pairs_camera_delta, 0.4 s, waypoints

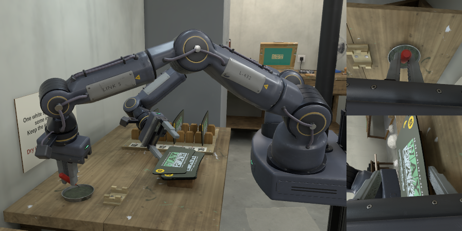R -15 99 1011, 54 55 -64, -43 83 35, 84. L -255 155 797, -4 86 50, -97 -14 17, 12. Base. Camera 415, -1 -97 -24

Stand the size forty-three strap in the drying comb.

R: position x=+1 y=+0 z=+1 rotation rx=-3.4 ry=+1.0 rz=-2.1 | L: position x=+0 y=+0 z=+0 grip=-11
